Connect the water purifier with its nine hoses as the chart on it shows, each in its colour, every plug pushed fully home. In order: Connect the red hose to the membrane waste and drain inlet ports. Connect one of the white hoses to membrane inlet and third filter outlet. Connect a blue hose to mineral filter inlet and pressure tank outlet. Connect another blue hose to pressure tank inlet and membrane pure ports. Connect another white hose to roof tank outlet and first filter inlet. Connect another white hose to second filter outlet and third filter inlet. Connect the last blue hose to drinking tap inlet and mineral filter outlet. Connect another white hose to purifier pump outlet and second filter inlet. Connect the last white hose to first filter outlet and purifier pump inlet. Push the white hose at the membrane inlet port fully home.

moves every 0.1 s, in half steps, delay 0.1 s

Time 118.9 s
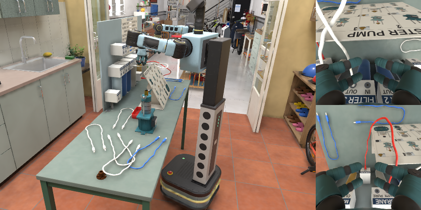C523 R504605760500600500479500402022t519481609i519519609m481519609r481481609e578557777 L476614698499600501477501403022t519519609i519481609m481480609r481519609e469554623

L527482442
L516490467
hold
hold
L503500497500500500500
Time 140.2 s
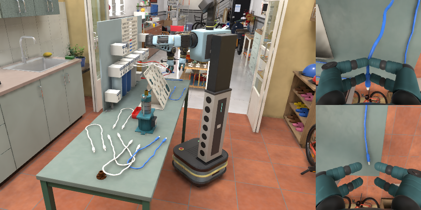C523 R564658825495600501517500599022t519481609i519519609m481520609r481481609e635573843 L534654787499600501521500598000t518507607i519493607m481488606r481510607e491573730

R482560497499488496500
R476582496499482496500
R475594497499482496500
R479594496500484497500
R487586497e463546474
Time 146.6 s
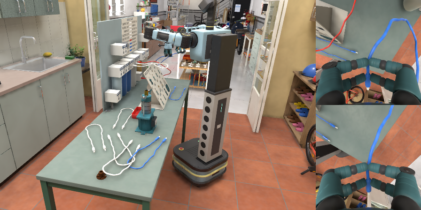C523 R559616828500600500458500591000t519493607i519507607m481511607r481489607e634556842 L528617790500600501480499598000t518507607i519494606m481488607r481510607e490557724

R503470523503408497500e499490498 L507472512500412500500t500487488i500516485m500519484
R503470523503408497500e499492498 L507472512500410500500
R503470523502408499500e502492499 L508472509500410500500r500482484
R505470525502408499500 L507472512500412500500i500516486
R505470525503410500500 L507472512500412500500e509480511
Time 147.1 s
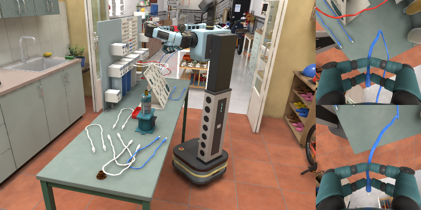C523 R559610833501600501411501545000t519493607i519507607m481511607r481489607e634554842 L529611793499600500424500565000t518508608i519494606m481489607r481510607e491553727

R503470523503410500500 L507474512500412500500e510478512
R505470522503408500500 L507472512502412499500e510480512
R505470522503408500500 L506472511502412499500e510482512
R503470523503408500500 L506472511500410500500e509478508
R503470523503410500500 L506472511500410500500
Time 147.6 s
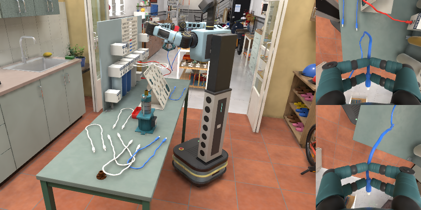C523 R560603839499600503402500478000t519493607i519506607m481511607r481489607e636553842 L530605796500600500400500506000t518508608i519494606m481489607r481510607e493549729

R505472522503412500500 L509472511500412500500
R504474520503420500500 L508474509500412500500
R503478516501430502500 L506474511501414502500
R503484510500448500500 L506476508501424502500e512480508
R502488506500464500500 L505480506501436502500e511480507
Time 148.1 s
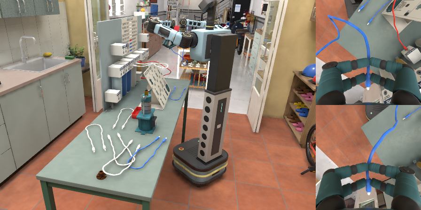C523 R560598844497600504433500426000t519493607i519506607m481511607r481489607e638553842 L531600799500600500418500443000t518508608i519494606m481489607r481510607e495545731

L504484505502452499500
L504490502502466499500
R502498499 L501494502
R502498499501498502500 L502496499500492500500
hold
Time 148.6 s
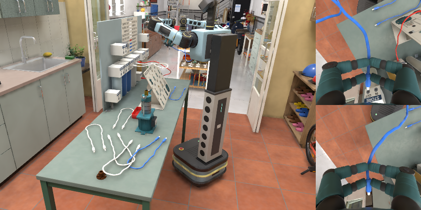C523 R560596845496600503446500416000t519493608i519506607m481511607r481489607e638553842 L532597800500600500442500418000t518508608i519494606m481489607r481510607e497542732

hold
hold
B500500501
B501500508
B504500523
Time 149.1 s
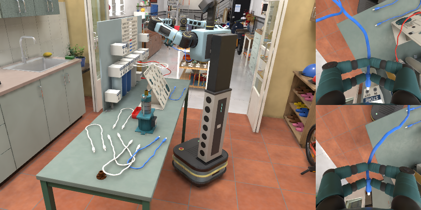C523 R560596845495600503447500415000t519493608i519506607m481511607r481489607e638553842 L532596800500600500444500417000t518508608i519494606m481489607r481510607e497542732

L499500498 B508499540
B510499554
B511500562
B512500565
B512499563
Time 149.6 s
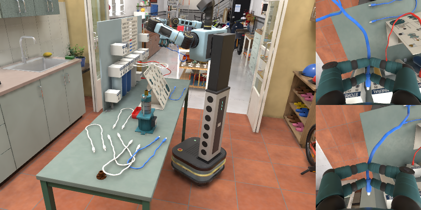C523 R536597838495600502463500407000t519493608i519506607m481511607r481489607e617553848 L517597789500600500459500409000t518508608i519494606m481489607r481510607e495542717

B510499555
R505498498500500500500 B508500543
B505500527
hold
hold
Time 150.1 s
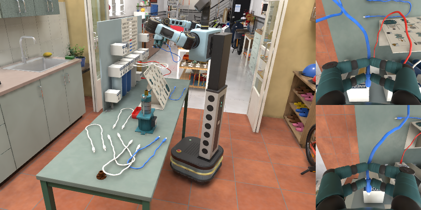C523 R517596827495600502478500402000t519493608i519506607m481511607r481489607e592553851 L505597775500600500474500403000t518508608i519494606m481489607r481510607e496542699

hold
hold
R500500500
hold
hold
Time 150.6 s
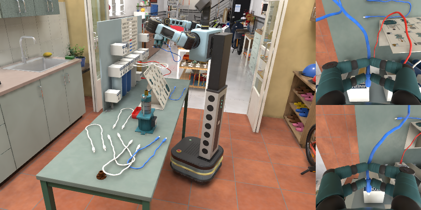C523 R517596827495600501478500402000t519493608i519506607m481511607r481489607e592553851 L506597776500600500474500403000t518508608i519494606m481489607r481510607e496542699

hold
Rm500482484
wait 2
Rr500519484
hold
R499510503
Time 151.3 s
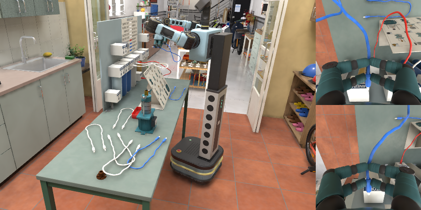C523 R517596827495600501478500402000t519493608i519506607m481511607r481489607e592553851 L506597776500600500474500403000t518508608i519494606m481489607r481510607e496542699

R494524508 L501500497
R482548515t500513489
R467570520 L499502498500498500500
R452590519i500483484r500519483
R438602518
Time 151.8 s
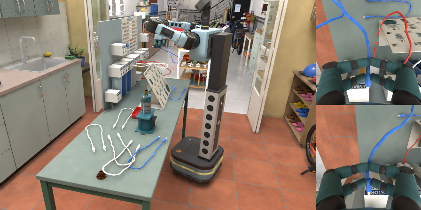C523 R514603829495600501478500402000t519493608i519506607m481511607r481490607e590557851 L506597775500600500474500403000t518508608i519494606m481489607r481510607e496542699

R437596508
R441582500
R456556495e456522467
R473534495
R486516496
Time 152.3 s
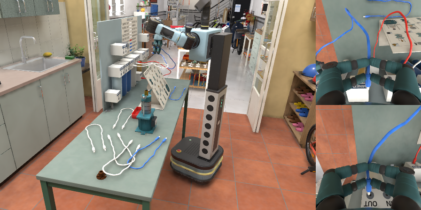C523 R502622831496600501478500402000t519493608i519506607m481511607r481490607e580565844 L505597775500600500475500403000t518508608i519494606m481489607r481510607e496542699

hold
hold
R502500499
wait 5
R497498499498502501500
R492498501498504501500
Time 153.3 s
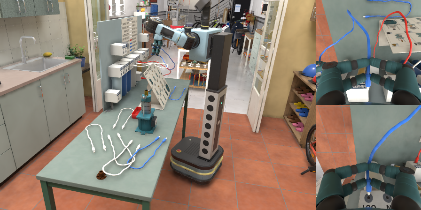C523 R500624831495600501478500402000t519493608i519506607m481511607r481490607e578566843 L505597775500600500475500403000t518508608i519494606m481489607r481510607e496542699

R484498502
R480498503500502500500
R478498504
R478498504
R480498505
